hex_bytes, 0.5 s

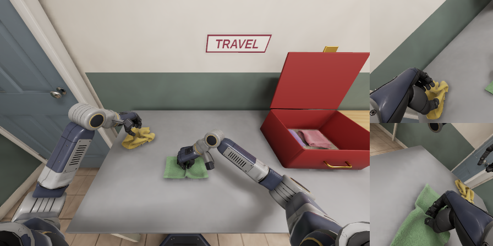R 2 584 314, -2 100 0, -100 -2 0, 3, tips 15 33 125, 21 51 126, 6 52 125, -13 48 122, -28 49 109. L -233 418 413, 4 99 13, -25 13 -96, 30, tips 15 -24 124, 21 -69 125, 4 -70 125, -12 -70 121, -27 -72 109. Base. Head 0 42. Camera 1405, 0 67 74, 100 0 0

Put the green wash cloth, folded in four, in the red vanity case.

8017F665E800800800FFF7F77E681E80181880D800800800800800800800800800800800800800800800AFC800800800800800800800800800800800800800800800800800800800800
